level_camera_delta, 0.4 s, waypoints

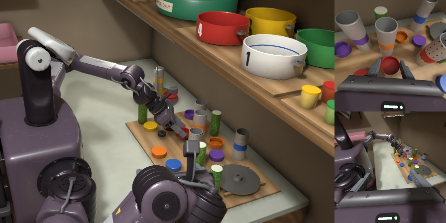R 30 500 620, -21 36 91, 98 0 22, 110. L 99 778 1221, 70 71 2, 3 0 -100, 53. Base. Camera 827, 3 50 87, 100 -5 0

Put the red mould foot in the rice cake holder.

R500500500 L490447615500445500490 B500500499
